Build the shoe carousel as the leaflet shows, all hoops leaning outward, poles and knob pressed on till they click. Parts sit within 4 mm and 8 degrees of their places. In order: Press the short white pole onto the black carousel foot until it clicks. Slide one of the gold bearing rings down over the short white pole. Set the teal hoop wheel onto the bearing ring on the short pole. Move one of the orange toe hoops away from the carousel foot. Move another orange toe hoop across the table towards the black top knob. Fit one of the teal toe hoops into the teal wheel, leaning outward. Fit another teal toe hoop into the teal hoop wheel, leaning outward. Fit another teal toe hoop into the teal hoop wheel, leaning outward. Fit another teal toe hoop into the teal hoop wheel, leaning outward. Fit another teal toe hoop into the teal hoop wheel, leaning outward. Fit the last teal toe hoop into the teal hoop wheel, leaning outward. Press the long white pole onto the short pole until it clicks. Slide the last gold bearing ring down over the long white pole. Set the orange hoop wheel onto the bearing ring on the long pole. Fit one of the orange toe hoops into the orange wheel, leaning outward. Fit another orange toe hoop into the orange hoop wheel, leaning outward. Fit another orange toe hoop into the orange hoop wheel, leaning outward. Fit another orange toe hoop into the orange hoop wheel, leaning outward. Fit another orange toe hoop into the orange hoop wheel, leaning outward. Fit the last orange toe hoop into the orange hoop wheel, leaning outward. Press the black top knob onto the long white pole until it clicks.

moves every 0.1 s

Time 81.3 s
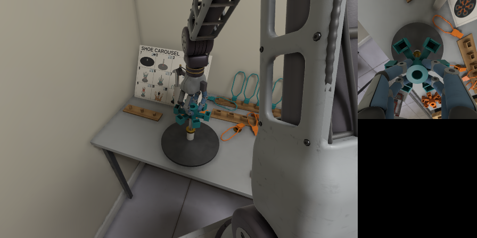C545 R508607374500600500576500565017t519484646i518517646m482519646r482480645e523479306 E481544

R500505500i502471486m502470486r502530486
R500511500i502471485m502470485r502530485
R500519500i502471485m502470485r502530485
R500525500i502471485m502470485r502530485
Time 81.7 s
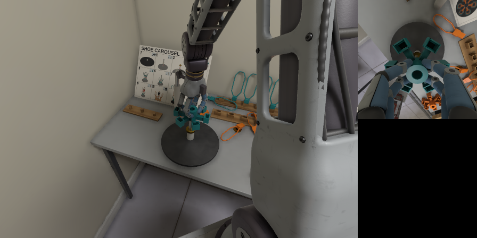C544 R508611374500600500576500565017t519484646i518517646m482519646r482480645e522481309 E481544

R500531500i502471486m502470486r502530486
R500533500i502471486m502470486r502530486
R500529500i502471486m502470486r502530486
R500523500i502471486m502470486r502530486
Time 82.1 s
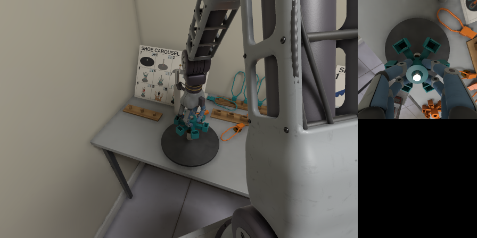C545 R508624374500600500576500565017t519484646i518517646m482519646r482480645e521486317 E481544

R500513500i502471486m502470486r502530486
Ri502471486m502470486r502530486
Ri502471486m502470486r502530486
Ri502471486m502470486r502530486
Ri502471486m502470486r502530486
Ri502471486m502470486r502530486
Ri503471486m502470486r502530486
Ri503471486m503470486r503530486
Rt499515493i502477490m502477490r502523490
Rt499505498i501492497m501492497r501508497
Rt500499500i500500501m500500501r500500501
Ri500501500m500501500r500499500
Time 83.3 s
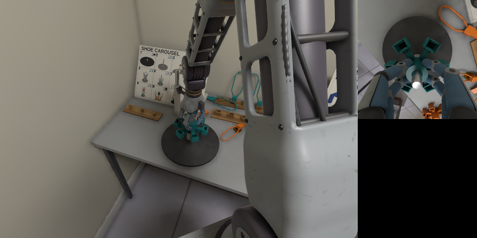C544 R508627374500600500576500565019t520482646i518518646m482520646r482478646e520487319 E481544

hold
Rt500500499i500500499m500500499r500500499
Rt499497500i500502500m500502500r500499500
Rt499491500i500508500m500506500r500494500
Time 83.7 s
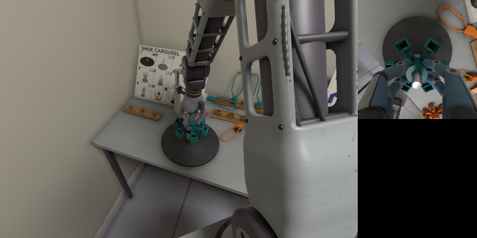C545 R508627374500600500576500565022t520481646i518520646m482522646r482477646e520487319 E481544

Rt499486500i500514500m500511500r500488500
Rt499488500i500511500m500509500r500488500
Rt499496500i500505500m500504500r500495500
Rr500501500
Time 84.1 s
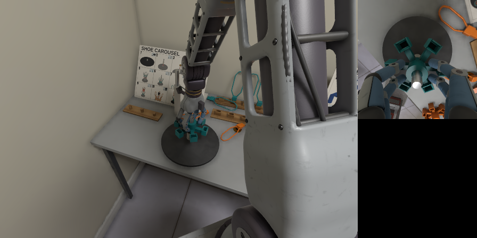C544 R508627374500600500576500565047t518468646i518531646m482532646r482466646e520487319 E481544

Rm500499500r500503500
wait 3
R500498500
R500493499e500493499
R500485499e500486498
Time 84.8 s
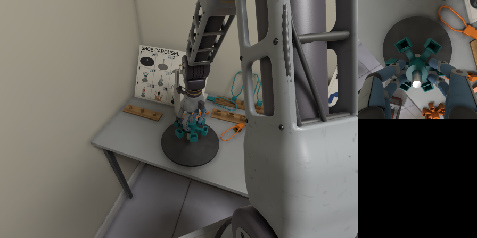C545 R508627374500600500576500565046t518469646i518531646m482531646r482468646e520487319 E481544

R500477498e501480495
R500472499e502478492
R501472499e502478492
R500475500e502480494
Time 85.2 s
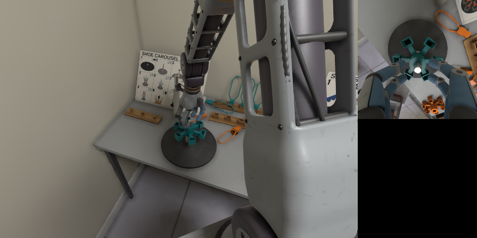C544 R507625377500600500576500565046t518469646i518531646m482531646r482468646e520488320 E481544

R500479500e501482496
R500478499e501482495
R500478500e501482495
R499479501e501483496
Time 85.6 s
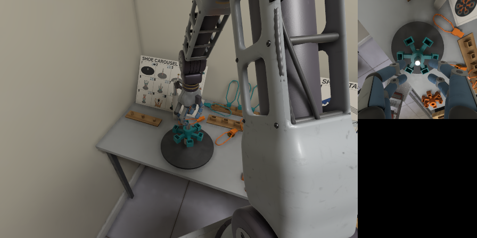C544 R506625381500600500576500565046t518469646i518531646m482531646r482468646e519490322 E481544

R499482502e500486498
R499489502e500491500
R500497503
R500500502
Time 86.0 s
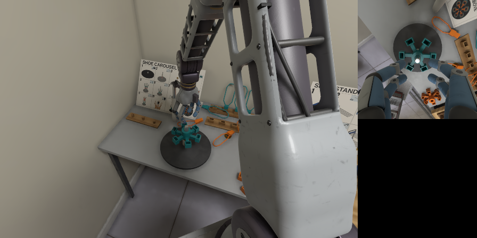C544 R504628386500600500576500565046t518469646i518531646m482531646r482468646e518493326 E481544

hold
hold
hold
R507506511501493498500t500503500i500497500m500497500r500503500
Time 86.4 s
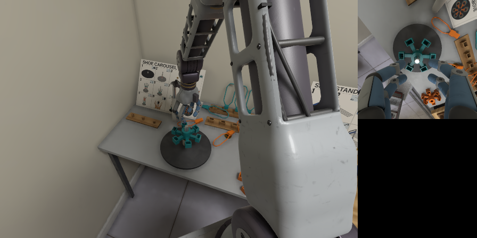C544 R504627386500600500576500565046t518469646i518531646m482531646r482468646e518493325 E481544

R514513522503486496500t500504500i500495500m500496500r500504500
R518520529504482495500m500496500r500504500
R519519529504481495500t500504500i500495500m500496500r500504500
R519521529504480495500t500504500m500496500r500504500
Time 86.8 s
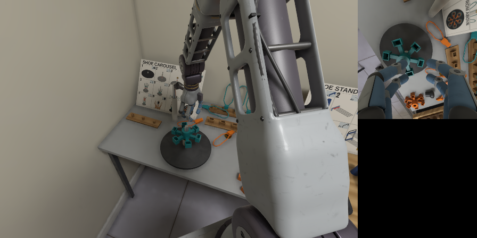C545 R511634396505600505559493580037t518473646i518526646m482527646r482473646e519499333 E481544

R519522528503480495500t500499500i500499500m500500501r500500501
R518523529503480494500t500512497i500482495m500482495r500518495
R518523529503480494500t500500501i500499500m500499500r500501500
R517523528503480494500t500506499i500491498m500491498r500509498
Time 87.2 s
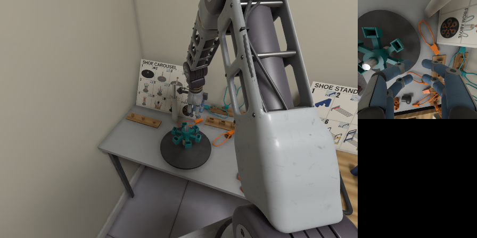C544 R519643408511599511533486593019t518480645i518516644m482517644r482483644e521508341 E481544

R517524527503480494500t500496501i500508502m500507502r500494502
R517525527502480494500t500497501
R517525527502480494500
R517526527502480494500
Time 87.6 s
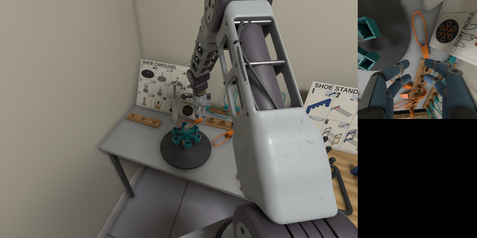C545 R526653419515597517504482598030t518476647i518523646m482523646r482478646e523519349 E481544

R516525526503481494500
R514524523502482495500
R511521518501485496500
R507513510501491497500
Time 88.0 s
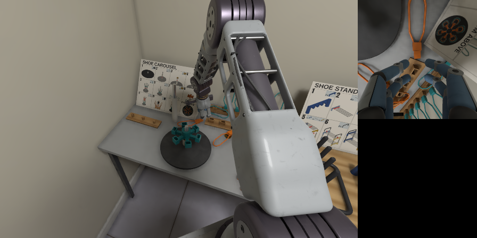C545 R532663429517596523478481596031t518476647i518524646m482523646r482477646e526529355 E481544

hold
hold
hold
hold
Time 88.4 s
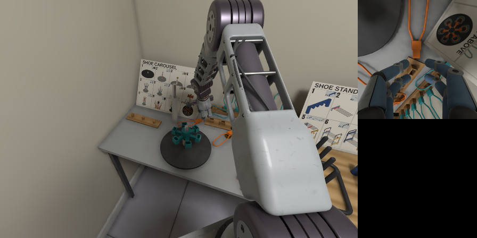C544 R532664429517595524475481595031t518476647i518524646m482523646r482477646e526530355 E481544

R500510501500503498500
R501520502500504497500
R502526503500504497500
R504521504
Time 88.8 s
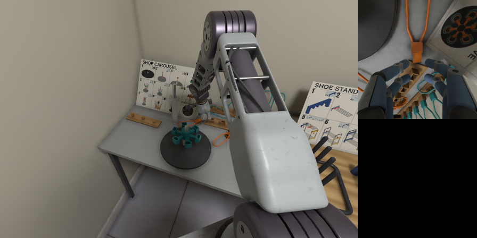C544 R533672430522595523479481596031t518476647i518524646m482523646r482477646e524536358 E481544

R503518504
R503514504
R502508502
hold
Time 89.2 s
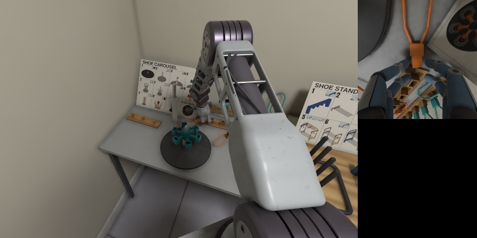C545 R534677431522595523479481596031t518476647i518524646m482523646r482477646e525542360 E481544

hold
Rt500502500i500499500m500499500r500501500
Rt500505500i500496500m500496500r500504500
Rt500505500
Rt500505500i500496500m500496500r500504500
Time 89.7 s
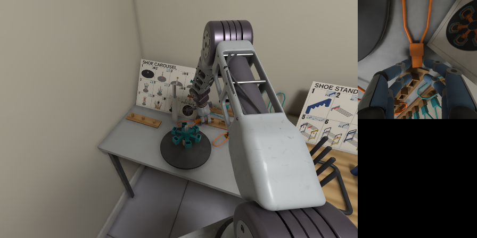C544 R534677432522595523479481596023t518481647i518521646m482520646r482480646e525541360 E481544

Rt500505500i500496500m500496500r500504500
Rt500505500i500496500m500496500r500504500
Rt500505500i500496500m500496500r500499500
Rt501500500i500501500m500496500
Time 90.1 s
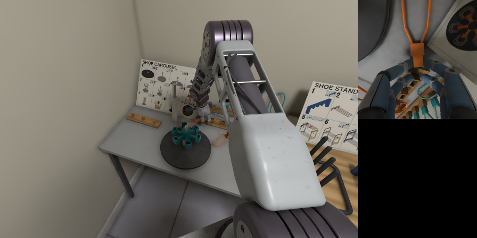C544 R534677432522595523479481596017t518485647i518519647m482516646r482483646e525541360 E481544

Rt500499499m500496500r500498500
Rm500496500
Rm500495500
hold
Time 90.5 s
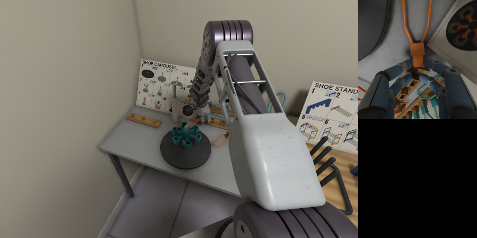C544 R534677432522595523479481596019t518484646i518520647m482511646r482481646e525541360 E481544

Rm500495500
Rm500495500
Rm500495500
Rt500507497i500488496m500490495r500511496
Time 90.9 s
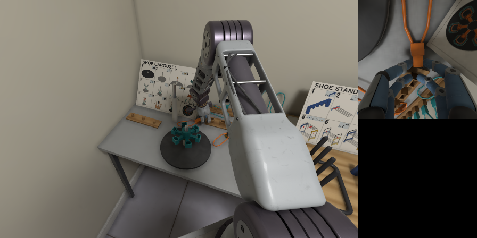C544 R534677432522595523479481596019t518484646i518519647m482505646r482481646e525541360 E481544

Rt500501500i500499500m500499500r500501500
Rt500499501m500501501r500502501
Rt500506498i500490497m500494497r500506498
Rt500515493i500477490m500480488r500520491
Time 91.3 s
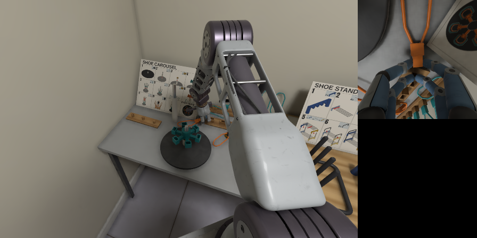C544 R534677432522595523479481596015t518485646i518517646m482500644r482487645e525541360 E481544

Rt500522489i500469484m500473482r500527485
Rm500476484
Rm500476484r500526486
hold
hold
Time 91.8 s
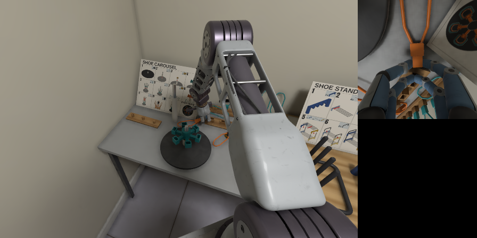C544 R534677432522595523479481596013t518486646i518516645m482498643r482488644e525541360 E481544

R499488497
R498476495
R497470494
R498476494
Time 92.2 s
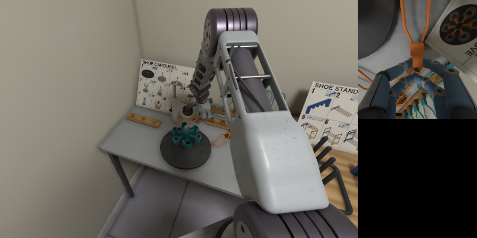C545 R533668430522595523479481596013t518486646i518516645m482498643r482488644e525535357 E481544

R499485496
hold
hold
hold
hold
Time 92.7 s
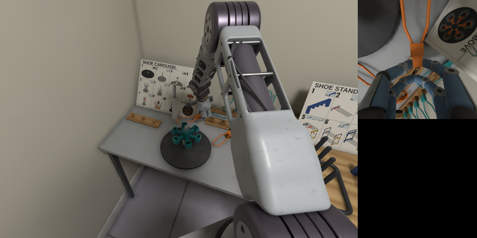C545 R533665429522595523479481596013t518486646i518516645m482498643r482488644e525531356 E481544

R487491495499496500500
R473482489498492500500
R459476483498488500500
R453478481498486500500
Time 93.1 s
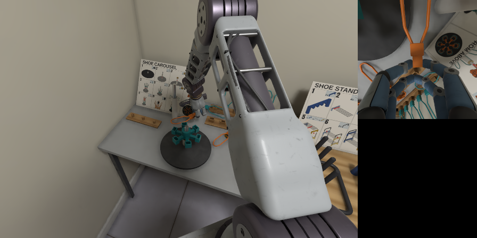C545 R521658424519595524468483593013t518486646i518516645m482498643r482488644e520525352 E481544

R447479480498485500500
R445483480498484499500
R444489481497484499500
R443495482497484500500
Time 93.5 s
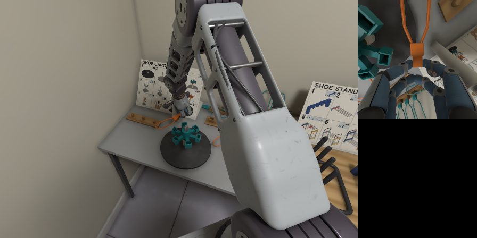C544 R502652418516596525450486585013t518486646i518516645m482498643r482488644e508518346 E481544

R443504484498485500500
R443511486498485500500
R444519488498485500500
R447525489497485500500
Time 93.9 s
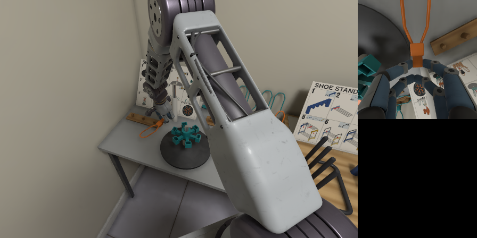C544 R475657411510596525431489571013t518486646i518516645m482498643r482488644e495521343 E481544

R451530490497485500500
R456533492498487500500
R468532494499490500500
R481530496499494500500
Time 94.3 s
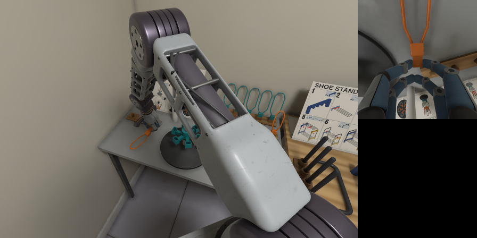C545 R459670408507597523420492559013t518486646i518516645m482498643r482488644e484533344 E481544

R493525499
R498520499
R500511499
hold
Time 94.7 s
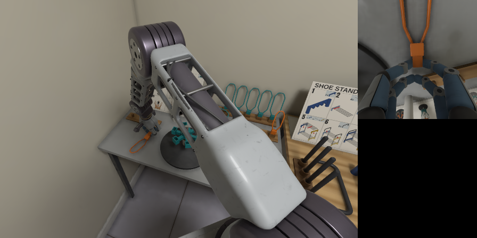C545 R458677408507597523419492559013t518486646i518516645m482498643r482488644e482539345 E481544

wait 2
Rt500511495i500485494m500487493r500514494
Rt500499500i500499500m500499500r500501500
Ri500501500m500501500r500499500
hold
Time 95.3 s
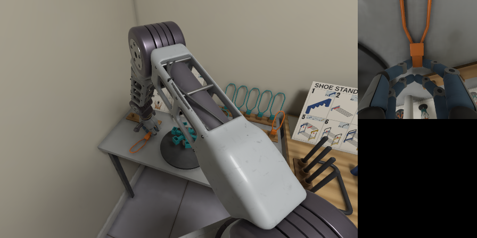C544 R458677408506597523419492559017t518484646i518517646m482500644r482486645e482539345 E481544

Rt500500499m500500499r500500499
Rt500499500i500501500m500501500
Rt500495500i500504500m500505500r500496500
Rt500492500i500509500m500513501r500492501
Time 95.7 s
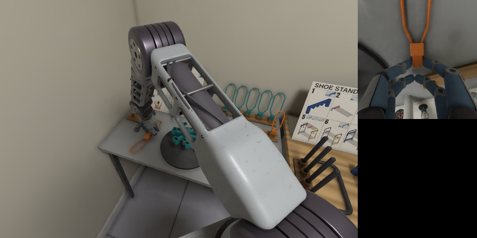C544 R458677408506597523419492559021t518482646i518519646m482502644r482485644e482539345 E481544

Rt500494500i500507500m500517502
Ri500503501m500517503r500495502
Rt500500501
Ri500498501m500507501r500498501
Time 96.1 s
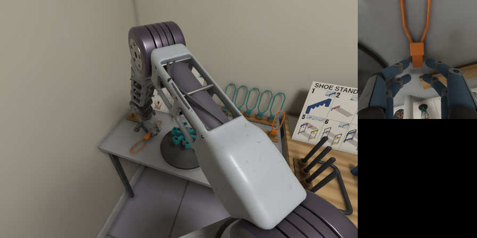C544 R458677408506597523419492559033t518476646i518525647m482520646r482478646e482539345 E481544

Ri500498500
hold
hold
R500485497t500497500i500503500m500503500r500497500
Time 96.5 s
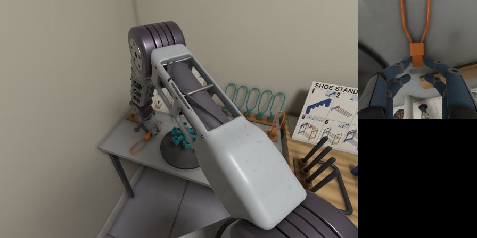C545 R458677408507597523419492559031t518476647i518523647m482523647r482477647e482539345 E481544

R501470494t500494500i500507500m500507500r500493500
R511458496501500500500t500491500i500510500m500510500r500490500
R524459500502501500500t500492500i500509500m500509500r500491500
R537460503502503501500i500505500
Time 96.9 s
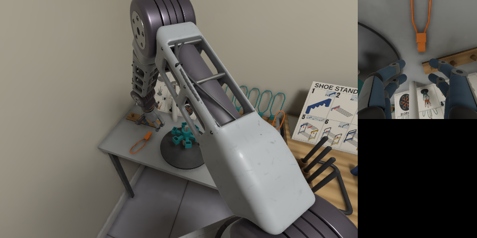C544 R465661407506597525420490559050t518467647i518533647m482533647r482467647e487526341 E481544

R543464504502504501500
R548467505502504500500
R550470504502504500500
R552475502502505500500
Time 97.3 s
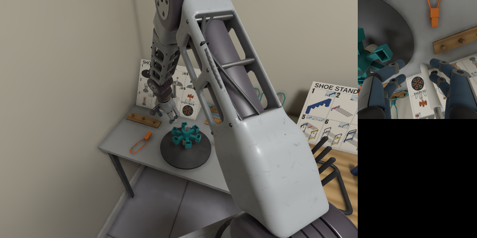C545 R484648408507596527423487563052t518466647i518534647m482535647r482465647e499513339 E481544

R554480500501505500500
R555487497500506499500
R557494494499506499500
R556502491498506499500
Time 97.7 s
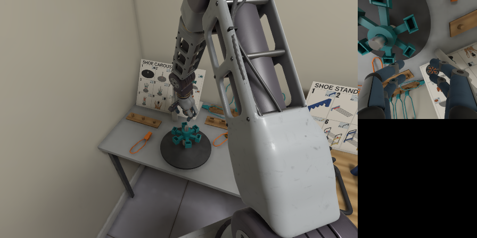C545 R507643406509596527429488569052t518466647i518534647m482535647r482465647e512505337 E481544

R556508489497506499500
R553515486497506499500
R551520484496506499500
R549525483495506499500
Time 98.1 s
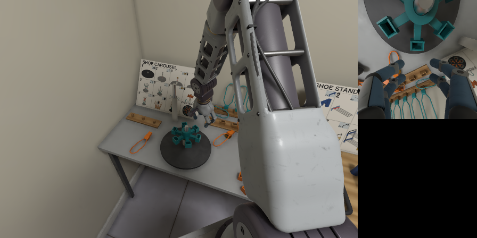C544 R529650400512597521435492575052t518466647i518534647m482535647r482465647e524506340 E481544

R548528484495505499500
R545530484495505499500
R541530485496505500500
R532527489497504500500
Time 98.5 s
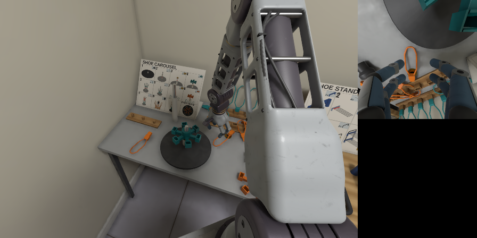C545 R547662394513598514440497580052t518466647i518534647m482535647r482465647e535513346 E481544

R523521492498502500500
R511512497
R504504499499500500500
hold
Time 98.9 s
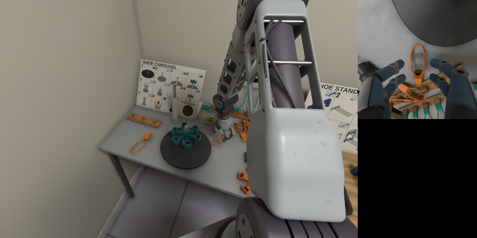C545 R551666392513598512441498581052t518466647i518534647m482535647r482465647e540517348 E481544

R500500500
hold
hold
hold
R500511501
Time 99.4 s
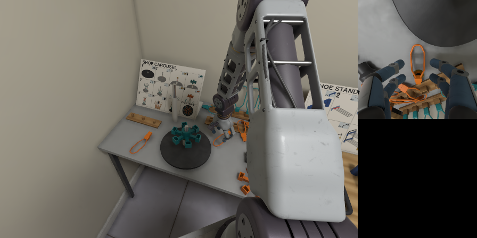C544 R551666392514598512441499581052t518466647i518534647m482535647r482465647e540517348 E481544

R500521503499501500500
R501528503
R502525503
R502521502
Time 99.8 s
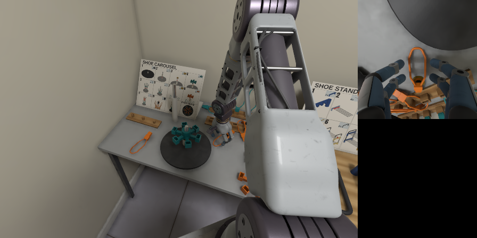C545 R551676393514598511442499581052t518466647i518534647m482535647r482465647e540525353 E481544

R502516502
hold
R501503501
hold
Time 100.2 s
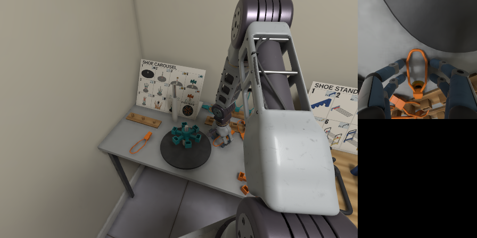C545 R552680394514598511442499581052t518466647i518534647m482535647r482465647e540529355 E481544

Rt500502500i500498500m500498500r500502500
Rt500505500i500495500m500495500r500505500
Rt500505500i500495500m500495500r500505500
Rt500506500i500495500m500495500r500505500
Rt500506500i500495500m500495500r500505500
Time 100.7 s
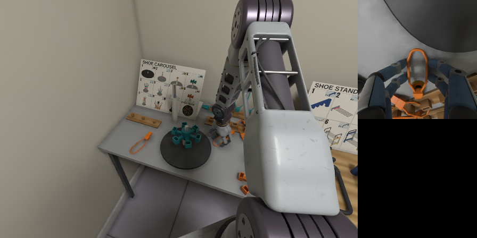C544 R552680394514598511442499581043t518471647i518530647m482530647r482470647e541529355 E481544

Rt501500500i500499500m500499500r500505500
Rt500504499i500494499m500495499r500505499
Ri500493498m500494498
hold
hold
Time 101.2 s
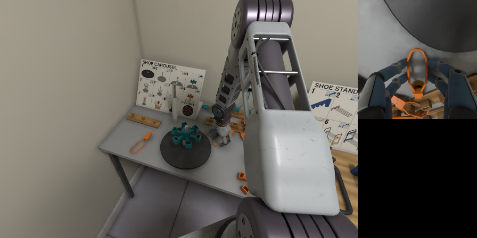C544 R552680394514598511442499581041t518471647i518529647m482529646r482471647e541529355 E481544

R500486500m500495499
R500473500500501500500
R500471499501508501500
R499482498501515502500
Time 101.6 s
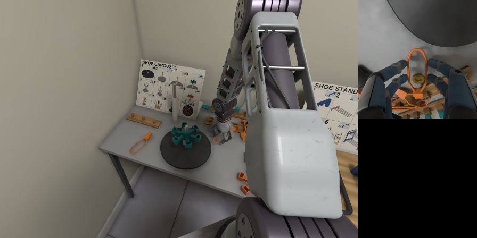C544 R552672394514598511445499583041t518471647i518529647m482529646r482471647e540522352 E481544

R500489497501519502500
R500493497501520502500
R500494496501520502500
R499494496501520502500
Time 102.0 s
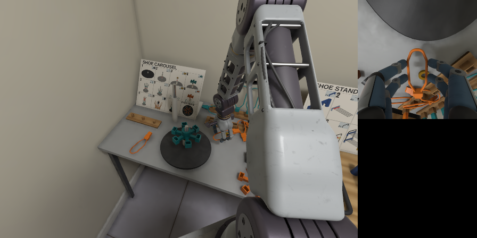C545 R552668392513599509470496595041t518471647i518529647m482529646r482471647e540519350 E481544

R499495495500520502500
R499496494500521502500
R500496494500521501500
R500496494500520501500
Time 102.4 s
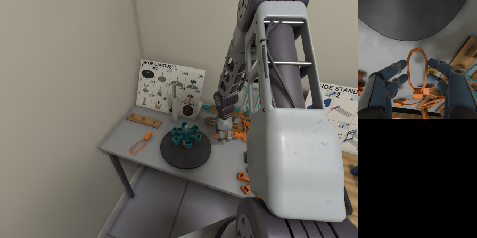C544 R551666390513599505499495600041t518471647i518529647m482529646r482471647e540517349 E481544

R501497493500520502500
R501498492500520502500
R502499493500520501500
R502501494499520501500
